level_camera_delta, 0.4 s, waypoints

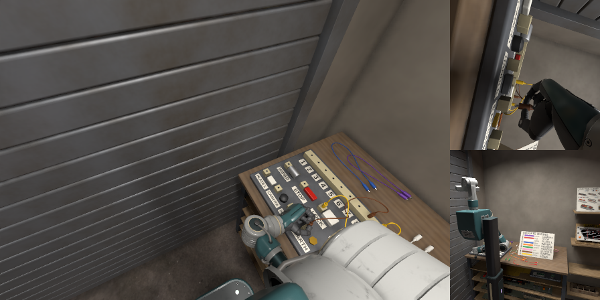R 294 660 197, 88 36 -32, 41 -19 89, 1, tips 16 35 106, 20 57 108, 7 45 62, -10 44 55, -22 42 50. Base. Head -25 52. Camera 1592, 0 79 62, 100 0 0

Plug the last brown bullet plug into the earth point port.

R500516500500500500499t501509496i501492496m500500500r500500500l500500500 B500500500 E500500
